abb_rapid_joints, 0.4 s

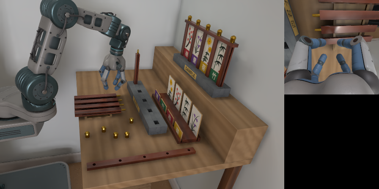R joints 44 -67 17 101 -11 69 -97, 488 46 86, -13 2 -99, -63 77 10, 50, tips 0 -34 158, 35 0 158, 0 35 157, -35 0 157. Torso joints 491. Base. Camera 250 -878 595, 35 79 -50, 93 -36 9
MoveAbsJ [44.5,-67.0,16.5,100.8,-10.6,69.1,-97.5], vmax, fine, tool0;
g_MoveTo 50.1;
Set_thumb [0.0,-34.4,157.5];
Set_index [34.5,0.0,157.6];
Set_middle [0.0,34.7,157.5];
Set_ring [-34.8,0.0,157.1];
Set_torso [490.9];
Set_base [0.0,0.0,0.0];

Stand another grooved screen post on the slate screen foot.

MoveAbsJ [43.3,-63.0,20.7,99.4,-16.1,69.9,-95.0], vmax, fine, tool0;
g_MoveTo 50.7;
Set_index [34.2,0.0,157.5];
Set_middle [0.0,35.0,157.6];
Set_ring [-35.0,0.0,157.8];
